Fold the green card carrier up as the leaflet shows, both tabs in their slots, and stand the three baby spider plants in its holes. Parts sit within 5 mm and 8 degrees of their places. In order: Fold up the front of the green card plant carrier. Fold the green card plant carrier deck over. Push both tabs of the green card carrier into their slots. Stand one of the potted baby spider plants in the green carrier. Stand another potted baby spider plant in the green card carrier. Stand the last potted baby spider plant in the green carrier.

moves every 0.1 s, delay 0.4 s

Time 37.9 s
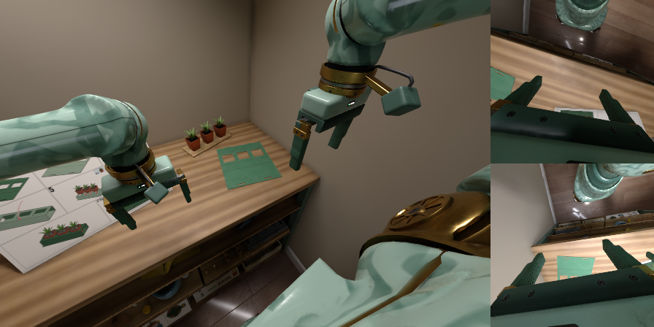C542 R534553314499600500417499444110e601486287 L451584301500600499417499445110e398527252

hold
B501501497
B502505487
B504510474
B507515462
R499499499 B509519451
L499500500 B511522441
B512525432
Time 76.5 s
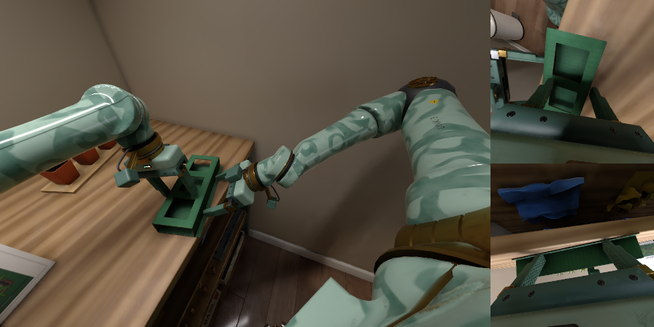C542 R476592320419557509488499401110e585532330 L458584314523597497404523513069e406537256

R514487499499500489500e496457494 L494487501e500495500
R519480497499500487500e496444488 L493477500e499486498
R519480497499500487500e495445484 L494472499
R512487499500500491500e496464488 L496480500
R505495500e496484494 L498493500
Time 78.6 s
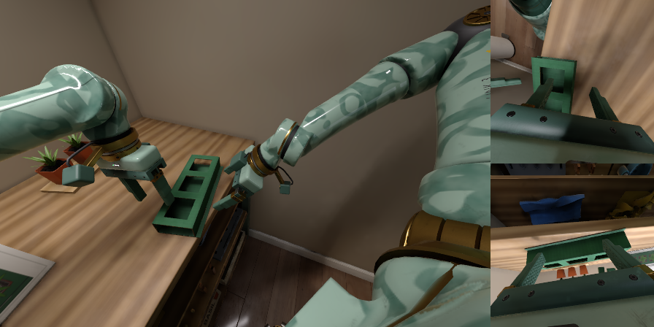C542 R483584319431572508488500401110e583508324 L449577304513598489404516525069e401529251

L470500480495509506500e489497485
L488500492e496501495
Le500501500
hold
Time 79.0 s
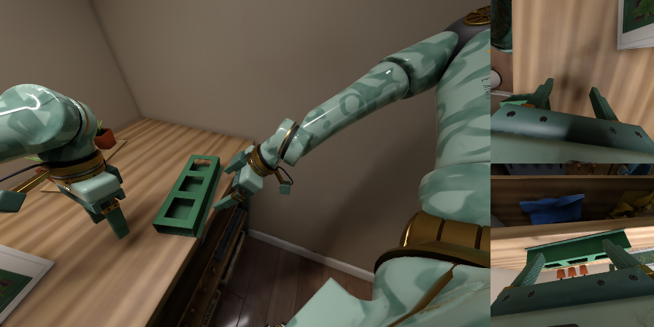C542 R483584319431572508488500401110e583508324 L428581288495597477411506546069e392527242

hold
hold
Le502488499
Le506474499
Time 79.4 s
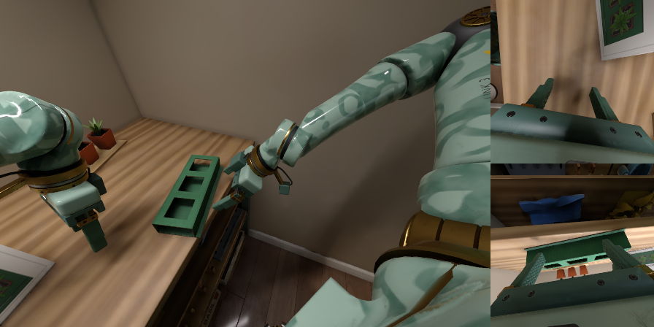C542 R483584319431572508488500401110e583509324 L423581285490596474414505550069e389527238

Le509467499
L501499500e511466498
Re500500500 Le514467500
Le518465500
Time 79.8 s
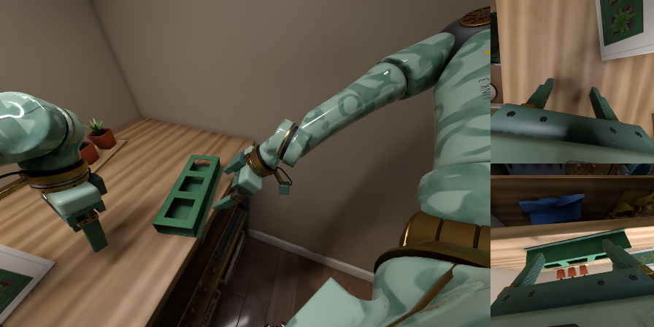C542 R483585319431572508488500401110e583509324 L423581285490596474414505550069e390525238

Le519468500
Le515477500
L500499500
hold
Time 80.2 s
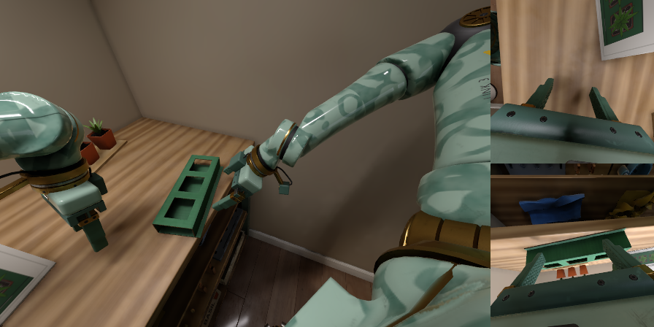C542 R483585319431572508488500401110e583509324 L423581285490596473413505550069e394511237

hold
hold
R501496500 L500496499e498501499
R501487499e498482495 L500488499501500501500e496498496
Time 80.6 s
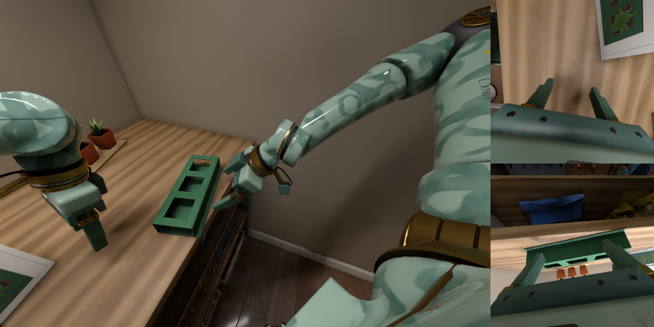C542 R483585319431572508488500401110e583509324 L423581285490596474413505550069e400502238

R501478499e496469492 L501479498e497493495
R501474498501500501500e494465491 L501474498e500488495
R501478499e494469493 L501477499e501488497
R500484501499501500500e494476495 L499484501e501492498
R499492501e495486498 L499493501e499499500
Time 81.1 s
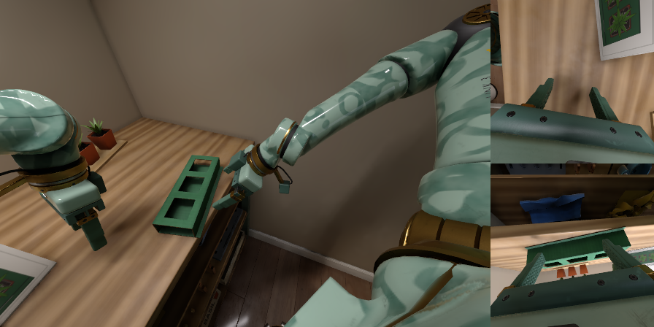C542 R483584319431572508488500401110e582506323 L422580285490596474413505550069e399503237

Re497494499 L500499500499500499500
R500500500 L500500500
L500499500500500500500
hold
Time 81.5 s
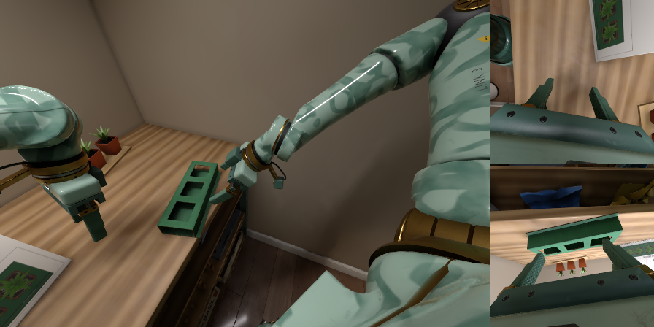C542 R480585324431572509488500401110e577504325 L419581289489596474413503550069e396509240

hold
B501498495
B504495483
B508490467
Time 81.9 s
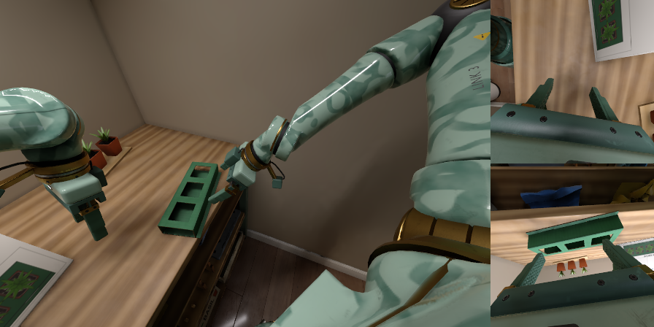C542 R480585324431572508488500401110e576503325 L419581290490596474413505550069e396510240

B511486452
B513482440
B514479432
B515477427
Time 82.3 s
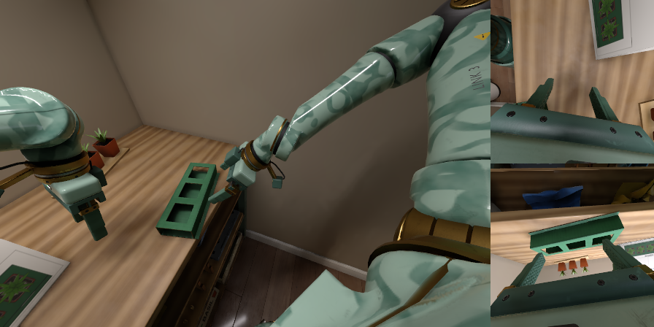C542 R480585324431572509488500401110e578503325 L419581290490596474413504550069e397510242

B516478426
B515479430
B513481438
B511484448
